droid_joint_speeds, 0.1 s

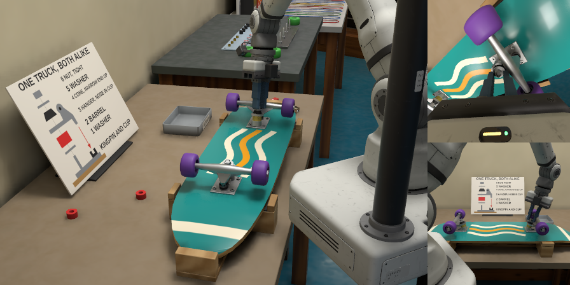R joints -2 36 103 13 53 -28, 556 53 956, -19 17 -97, 33 -92 -23, 18. Torso joints 553. Base. Camera -651 718 1489, 83 -36 -43, -41 -91 -3

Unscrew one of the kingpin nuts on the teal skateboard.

[0.00, -0.03, -0.02, -0.01, 0.05, 0.73, 0.74, 0.000, 0.000, 0.000, 0.00]
